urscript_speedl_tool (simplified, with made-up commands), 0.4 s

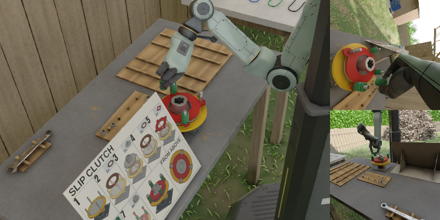R -65 964 1149, -57 82 7, -12 0 -99, 8, tips 19 37 149, 21 74 150, 8 54 76, -13 51 67. Base. Camera 1149, -4 69 72, 100 6 0

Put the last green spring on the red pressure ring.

speedl(in_tool([0.179, 0.014, -0.167, 0.08, 0.06, 0.10]), a=5)
rq_move(255)
set_thumb([0.000, 0.000, 0.000])
set_index([0.000, 0.000, 0.000])
set_middle([0.000, 0.000, 0.000])
set_ring([0.000, 0.000, 0.000])
set_base([0.000, 0.000, 0.000])
